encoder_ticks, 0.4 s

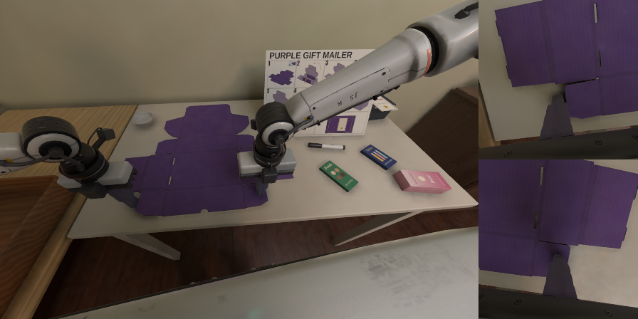R joints 115 28 -127 121 -82 58 -91, 356 -120 795, 0 -1 -100, -9 -100 1, 0. L joints 88 60 -98 119 -95 82 -126, 391 257 792, 0 0 -100, -9 -100 0, 0. Torso joints 277. Base. Camera 143 -14 1239, 61 -12 -78, -19 -98 0
3357,2363,599,3430,1110,2711,1017,0,3050,2733,935,3397,963,2983,609,0,277,0,0,2048

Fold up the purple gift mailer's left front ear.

3346,2361,591,3426,1099,2701,1018,0,3068,2708,954,3405,986,3008,639,0,276,0,0,2048
